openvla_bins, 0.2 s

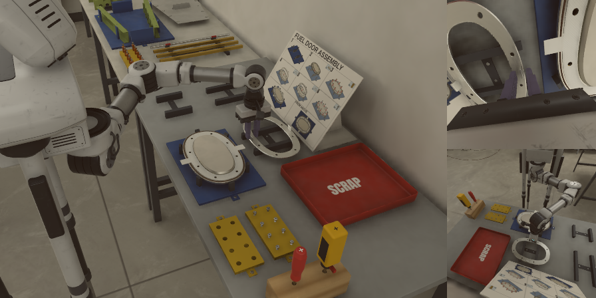R 99 -52 1497, -1 79 61, -92 24 -32, 20. Base. Camera 1788, 1 -79 -62

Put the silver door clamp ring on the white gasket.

128 133 132 128 128 128 46 128 128 128
